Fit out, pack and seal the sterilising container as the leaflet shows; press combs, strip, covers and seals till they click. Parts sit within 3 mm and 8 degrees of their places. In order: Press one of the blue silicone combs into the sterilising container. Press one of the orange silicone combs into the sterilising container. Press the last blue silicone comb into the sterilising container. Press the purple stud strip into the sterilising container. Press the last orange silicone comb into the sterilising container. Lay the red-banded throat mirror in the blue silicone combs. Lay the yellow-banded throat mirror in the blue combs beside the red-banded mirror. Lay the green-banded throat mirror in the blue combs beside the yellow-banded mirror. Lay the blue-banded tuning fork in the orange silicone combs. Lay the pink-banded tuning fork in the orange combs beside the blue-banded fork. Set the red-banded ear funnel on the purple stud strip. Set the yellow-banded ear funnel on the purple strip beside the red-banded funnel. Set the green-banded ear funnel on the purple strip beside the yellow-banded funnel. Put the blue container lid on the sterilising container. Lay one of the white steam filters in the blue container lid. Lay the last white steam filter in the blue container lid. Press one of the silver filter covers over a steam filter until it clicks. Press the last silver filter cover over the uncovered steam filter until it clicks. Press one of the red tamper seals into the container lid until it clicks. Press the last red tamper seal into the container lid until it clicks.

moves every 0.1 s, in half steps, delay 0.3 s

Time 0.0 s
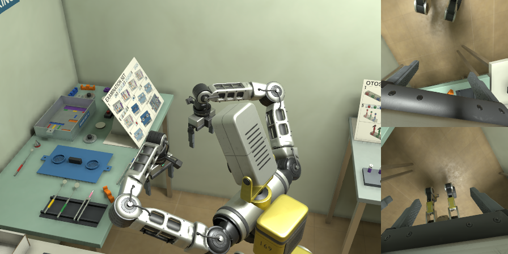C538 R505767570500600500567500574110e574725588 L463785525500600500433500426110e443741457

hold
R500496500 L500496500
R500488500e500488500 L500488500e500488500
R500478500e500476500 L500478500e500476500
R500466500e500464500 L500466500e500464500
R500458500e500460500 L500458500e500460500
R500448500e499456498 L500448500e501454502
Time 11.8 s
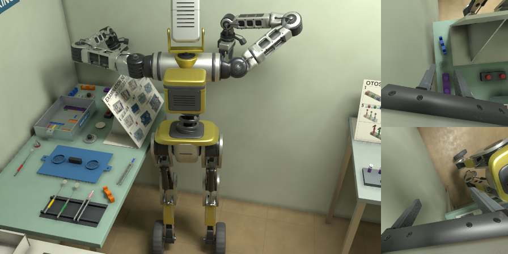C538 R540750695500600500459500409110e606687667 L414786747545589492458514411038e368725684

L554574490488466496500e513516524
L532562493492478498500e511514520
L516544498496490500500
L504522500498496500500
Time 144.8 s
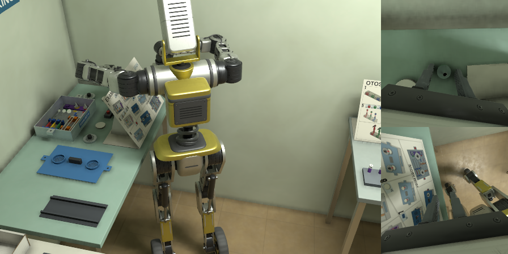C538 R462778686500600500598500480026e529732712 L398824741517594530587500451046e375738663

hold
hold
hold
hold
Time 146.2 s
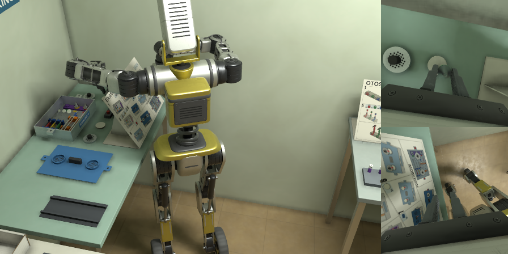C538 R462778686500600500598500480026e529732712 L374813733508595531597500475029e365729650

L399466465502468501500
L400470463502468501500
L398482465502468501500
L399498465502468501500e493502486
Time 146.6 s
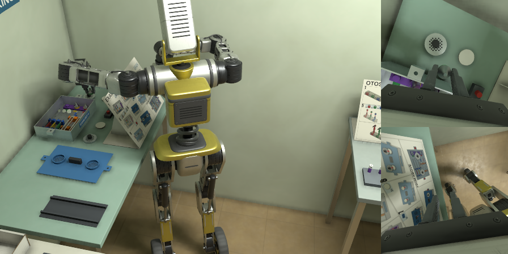C538 R462778686500600500598500480026e529732712 L353805725501595532600500498029e360727640

L419530470502474501500e500508500
L441556480501482502500
L470562490
L488548497502496501500
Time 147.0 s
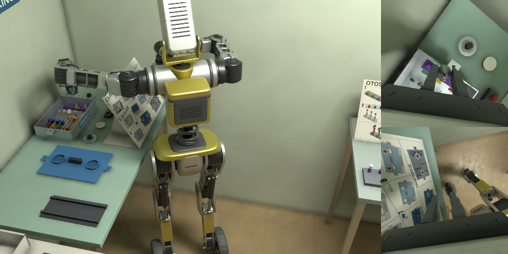C538 R462778686500600500598500480026e529732712 L332803718493594533598500522029e359727636

L500524500
hold
L500500500
hold
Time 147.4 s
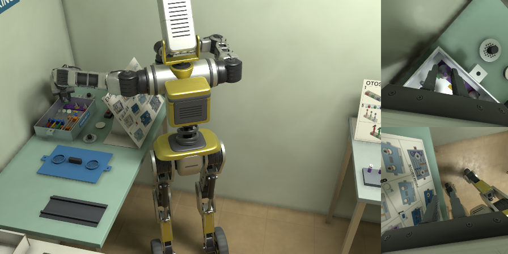C538 R462778686500600500598500480026e529732712 L326814716490594533596500528029e360732639

L500502500
L500514500498500499500
L500524500
L500526500
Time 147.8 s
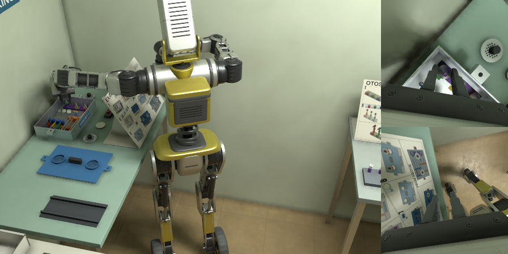C538 R462778686500600500598500480026e529732712 L326815716490594533596500528029e360732639

L500520500
L500510500
hold
hold
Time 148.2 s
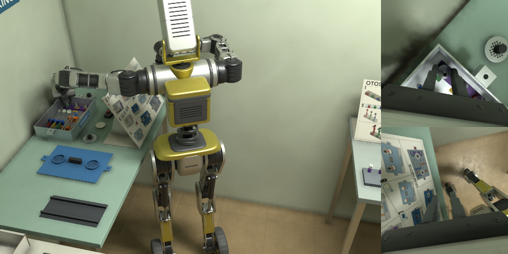C538 R462778686500600500598500480026e529732712 L326819716490594532596500528029e361735641

hold
L500500500500500500508
hold
hold
hold
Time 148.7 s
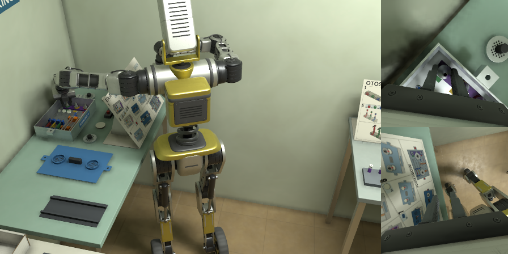C538 R462778686500600500598500480026e529732712 L326820716490594532596500528034e361735641

L500488500
L501466498
L502442486499498498500
L508422469497494495500
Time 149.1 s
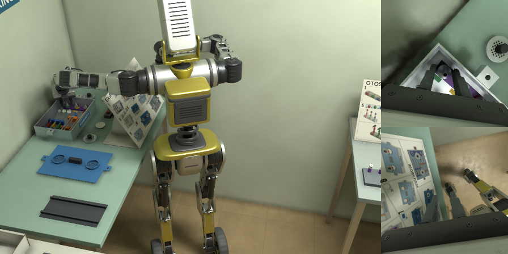C538 R462778686500600500598500480026e529732712 L326819716490594532596500528037e361735641

L515426444494486490503
L524446417492480483500
L527472397491476481500
L528492392489474480500
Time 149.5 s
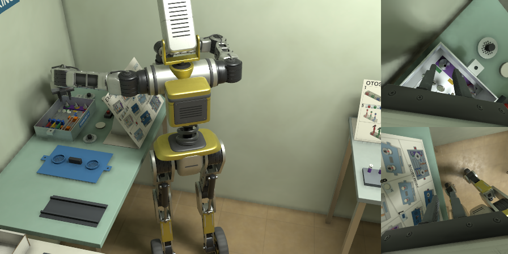C538 R462778686500600500598500480026e529732712 L328805709492595530595498532041e358727630

L531504390487472480500
L531510388487472480500
L531512388487474480500
L531512388486474482500e520520414
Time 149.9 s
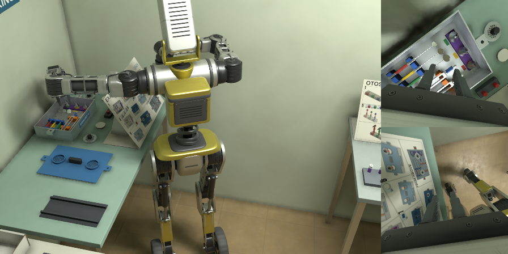C538 R462778686500600500598500480026e529732712 L334801687500598522586488550040e356727610

L531512390486474482500e523522419
L531512390484472483500e529522421
L531510390484472483500e531516428
L531510390484474483500e535510431
